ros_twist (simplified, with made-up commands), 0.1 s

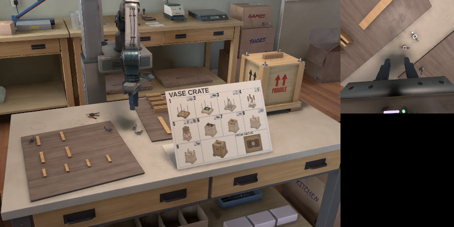R -47 -553 108, 1 -2 -100, -59 -81 1, 33. Base. Camera -384 -1979 776, 30 85 -44, 94 -33 1

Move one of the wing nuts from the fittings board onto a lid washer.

twist: {linear: {x: -0.213, y: -0.031, z: -0.064}, angular: {x: 0.13, y: 0.03, z: -0.05}}
gripper: {position: 0.033}
cmd_vel: {linear: {x: 0.000, y: 0.000}, angular: {z: 0.00}}
